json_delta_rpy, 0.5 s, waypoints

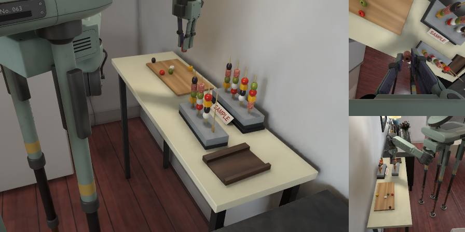R 612 -75 243, 0 1 -100, -2 -100 -1, 20. Base. Camera -249 -710 598, 67 52 -53, 63 -78 4

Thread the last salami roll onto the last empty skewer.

{"arm": {"position": {"x": -68.2, "y": -103.5, "z": -0.4}, "rotation": {"roll": -0.6, "pitch": 0.3, "yaw": -13.9}}}
